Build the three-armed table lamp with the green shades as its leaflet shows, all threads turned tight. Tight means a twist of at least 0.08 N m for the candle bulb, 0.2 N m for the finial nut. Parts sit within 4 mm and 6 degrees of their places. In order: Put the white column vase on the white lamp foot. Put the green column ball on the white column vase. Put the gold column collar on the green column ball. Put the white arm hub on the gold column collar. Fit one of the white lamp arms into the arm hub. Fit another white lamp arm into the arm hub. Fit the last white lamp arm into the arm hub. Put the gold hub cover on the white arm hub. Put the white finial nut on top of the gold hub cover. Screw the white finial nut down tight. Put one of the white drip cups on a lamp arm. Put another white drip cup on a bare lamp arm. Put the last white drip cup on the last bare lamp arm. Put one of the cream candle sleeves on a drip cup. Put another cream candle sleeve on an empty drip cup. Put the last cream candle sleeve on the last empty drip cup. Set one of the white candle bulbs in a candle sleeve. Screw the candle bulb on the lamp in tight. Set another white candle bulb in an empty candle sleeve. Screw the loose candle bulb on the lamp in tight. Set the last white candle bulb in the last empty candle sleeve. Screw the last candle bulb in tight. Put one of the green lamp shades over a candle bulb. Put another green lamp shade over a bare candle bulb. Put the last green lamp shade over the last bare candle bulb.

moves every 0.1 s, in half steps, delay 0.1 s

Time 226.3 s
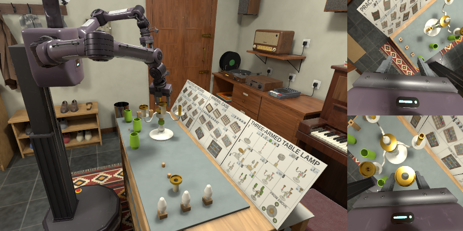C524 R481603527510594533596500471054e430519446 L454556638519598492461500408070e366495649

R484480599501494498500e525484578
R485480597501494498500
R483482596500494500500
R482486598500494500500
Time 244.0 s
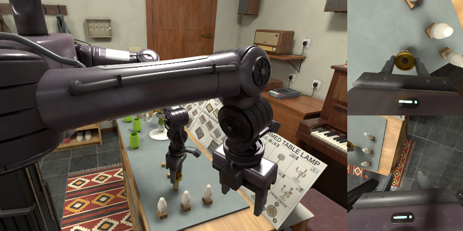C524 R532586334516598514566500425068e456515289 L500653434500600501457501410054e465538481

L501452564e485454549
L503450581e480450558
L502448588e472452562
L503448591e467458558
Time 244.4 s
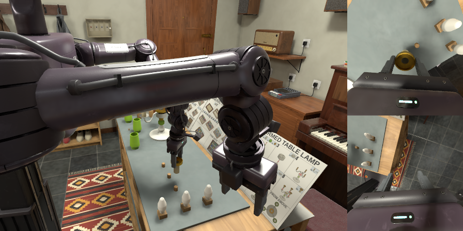C524 R532586334516598514566500425068e456514289 L500642450500600500457500410054e460527494

L504450592500500500500e460478565
L503452594
L503452594
L503452594
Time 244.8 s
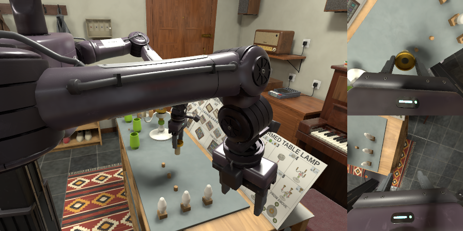C524 R532586334516598514566500425068e455514289 L502630471500600500457500410054e450522508

L503454594e457484542
L503454594e463492535
L503454594e466484527
L505454595e472480519
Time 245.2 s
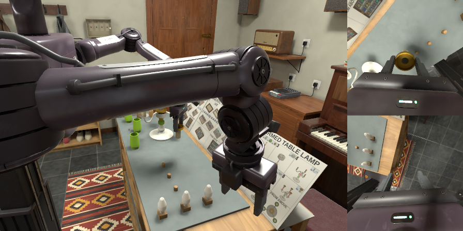C524 R532586334516598514566500425068e455514289 L503620491500600500457500410054e440518516

L505456595e476480514
L503456594e480480510
L503456594e485482506
L503456596e492484501
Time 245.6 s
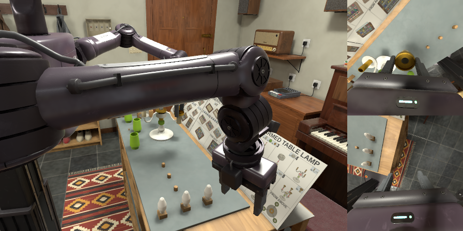C524 R532586334516598514566500425068e456514289 L504610512500600500457500410054e434514520

L503456596
L503460594
L504462592
L504468586
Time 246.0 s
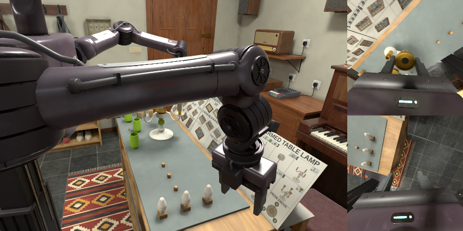C524 R532586334516598514566500425068e456514289 L505600533500600500457500410054e434512520

L501480570
L502494550
L499510527
L498520506
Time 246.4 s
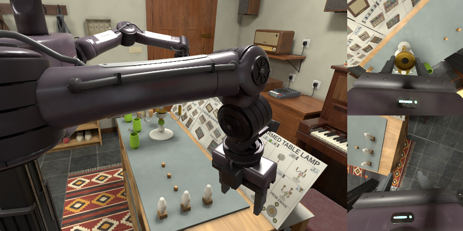C524 R532586334516598514566500425068e455514289 L506598545500600500457500410054e438514517

L494516498
hold
hold
hold
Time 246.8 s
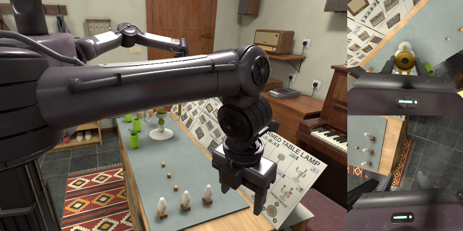C524 R532586334516598514566500425068e455514289 L506600545500600500457500410054e437514518

hold
hold
L497502498
L496502495
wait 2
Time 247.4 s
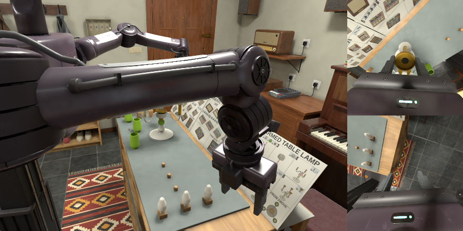C524 R532586334516598514566500425068e455514289 L506600545500600500457500410054e437514518

L496500499
hold
L496502499
L496506502
L496510502
L497510500
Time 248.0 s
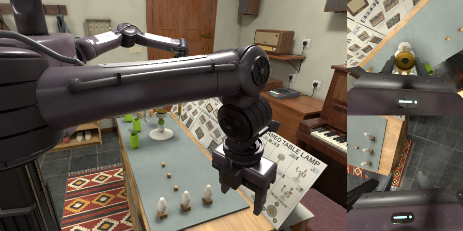C524 R532586334516598514566500425068e455514289 L506601545500600500457500410054e438515518

L497510498
L497508498
L496508499
L496510499
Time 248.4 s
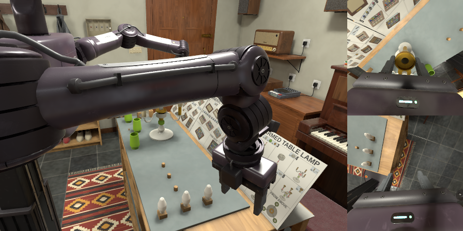C524 R532586334516598514566500425068e455514289 L506603545500600500457500410054e438516518

L497510498
hold
hold
hold
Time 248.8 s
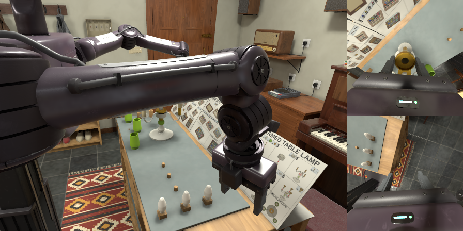C524 R532586334516598514566500425068e455514289 L506604545500600500457500410054e438516518

L496520499
L496538499
L496548499
L496546499
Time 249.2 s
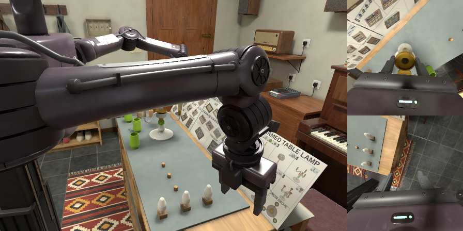C524 R532586334516598514566500425068e455514289 L506611545500600500457500410054e439520518

L497536498e512528494
L496524499500500500514e512526494
L496512499
hold
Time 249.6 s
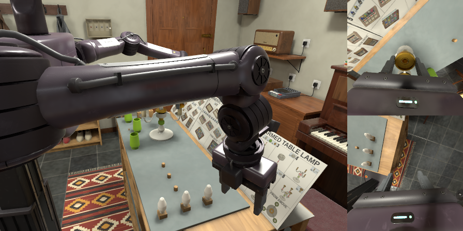C524 R532586334516598514566500425068e455514289 L506617545500600500457500410054e440524518

hold
hold
L497502498
hold
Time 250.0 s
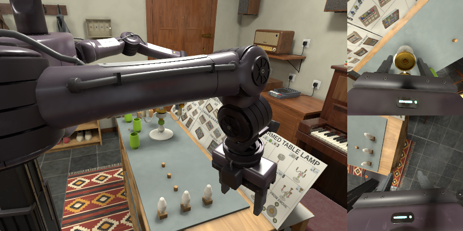C524 R532586334516598514566500425068e456514289 L506617545500600500457500410068e440524518

hold
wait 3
L496480499
L496460495500500500486
L497458478
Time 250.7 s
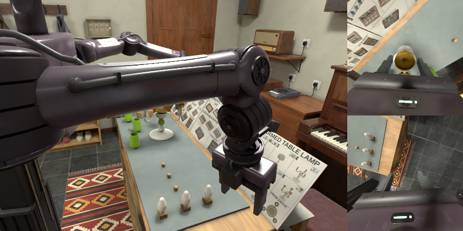C524 R532586334516598514566500425068e456514289 L506614545500600500457500410068e439522518

L496468454
L498490428
L500510406
L499520398
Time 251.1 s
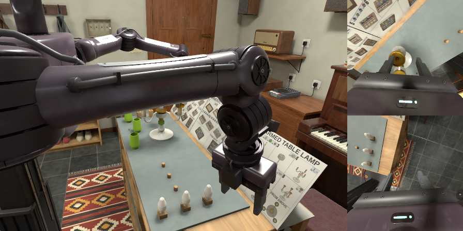C524 R532586334516598514566500425068e455514289 L506609533500600500457500410054e435520520

L499522398e512500491
L500522399e517502488
L499522400e522504484
L497524399e529508479
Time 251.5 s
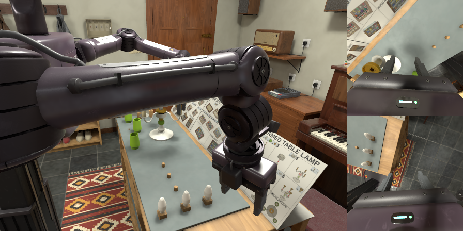C524 R532586334516598514566500425068e456514289 L507613511500600501457500410054e438520519

L497526399e531508476
L499526400
L499526400
L499528400
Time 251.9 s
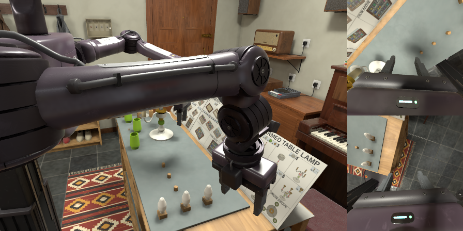C524 R532586334516598514566500425068e456514289 L507619488500600501457500410054e445523513

L501528402
L501528402e543512455
L498528402e542512449
L498528402e542518446
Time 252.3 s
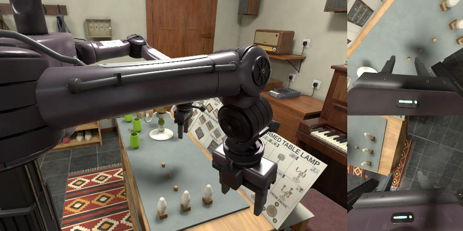C524 R532586334516598514566500425068e456514289 L508625466500600500457500410054e454527504

L499530403e542520439
L501530404
L498532405
L498530405
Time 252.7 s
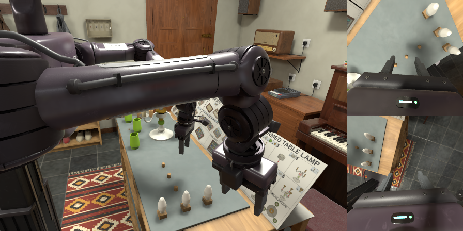C524 R532586334516598514566500425068e455514289 L508631444499600501457500410054e462532489

L499530403
L498532405
L499534408e518524412
L499534413e512520410
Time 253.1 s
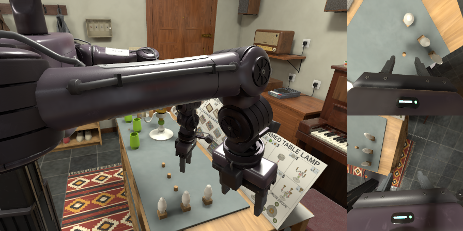C524 R532586334516598514566500425068e456514289 L509638422499600501457500410054e467539472

L499530426
L498526448
L497524468
L498514486
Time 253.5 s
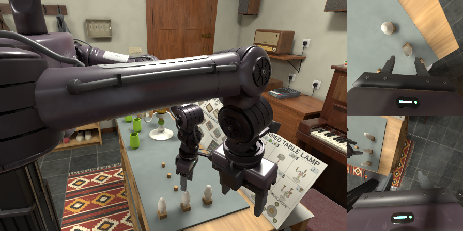C524 R532586334516598514566500425068e456514289 L509645407499600501457500410054e467543458

hold
hold
hold
hold
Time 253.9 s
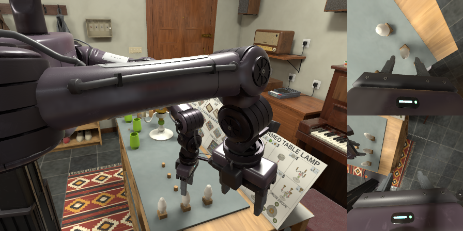C524 R532586334516598514567500425068e456514289 L509646406500600500457500410054e467544458

hold
L498500503
L498500506
hold
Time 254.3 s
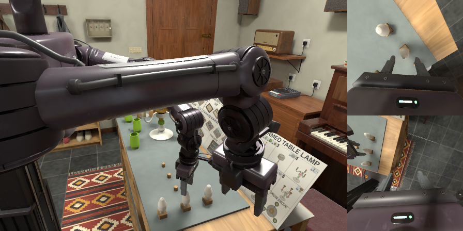C524 R532586334516598514566500425068e456514289 L509646406500600500457500410054e467544458

hold
hold
L496520502
L494542501
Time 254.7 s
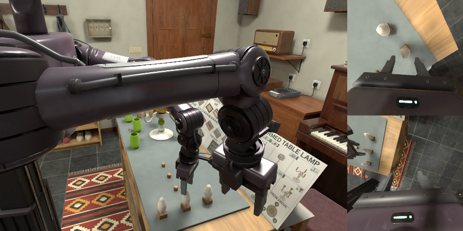C524 R532586334516598514566500425068e456514289 L509646407500600500457500410054e467545458

L494556501
L497558500500500497500
L498552503
L498540503
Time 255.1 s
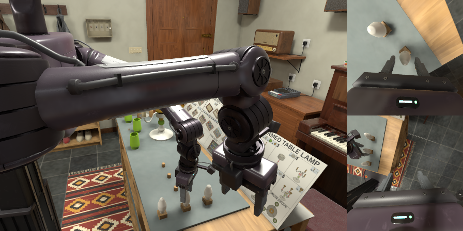C524 R532586334516598514566500425068e456514289 L509658406500600500457500410054e465552453

L498522503
hold
hold
L496500502500500500460
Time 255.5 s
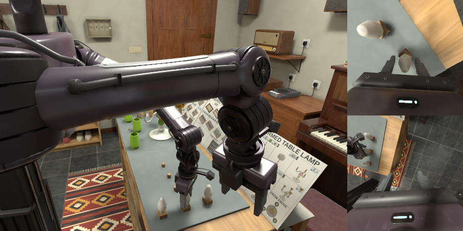C524 R532586334516598514566500425068e456514289 L509662407500600500457501410054e464554452

L496500502500500500460
L497500500500500500460
hold
L496500502500500500460
L498500503500500500466
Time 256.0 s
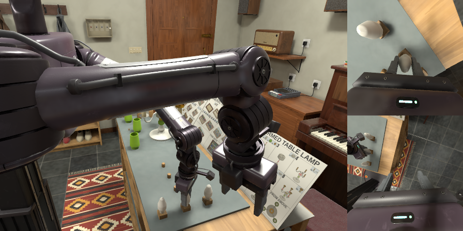C524 R532586334516598514566500425068e456514289 L509662406500600501457501410033e464554452

L498498503
L496484502
L497466508
L496458528e512464540
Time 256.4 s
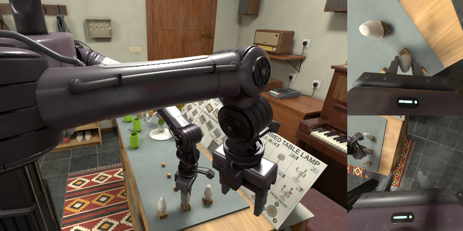C524 R532586334516598514566500425068e456514289 L509658407501600501457501410033e465552454

L495458552e511460557
L495456575e506460573
L497454589e498460584
L495454595e492462585
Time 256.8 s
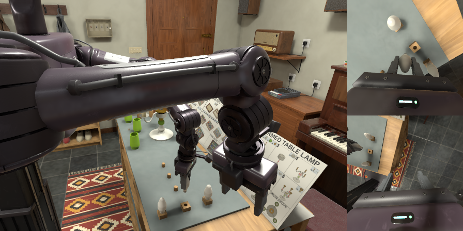C524 R532586334516598514566500425068e456514289 L509648422501600500457501410033e466543472

L495456595e487462579
L495456595e479460575
L495458595e476462570
L497458594
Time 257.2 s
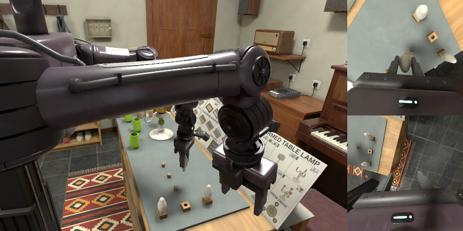C524 R532586334516598514566500425068e456514289 L508638443501600500457501410033e462534490

L496460596
L497458599
L495460598
L495460598e464468546
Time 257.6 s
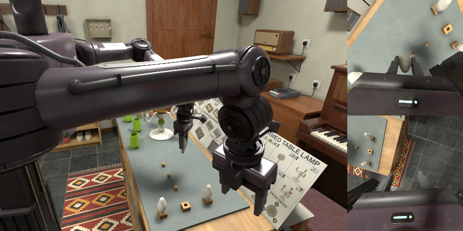C524 R532586334516598514566500425068e455514289 L508628464500600500457500410033e453528504

L495462598e464468540
L496462596e463472537
L496462596
L496460596
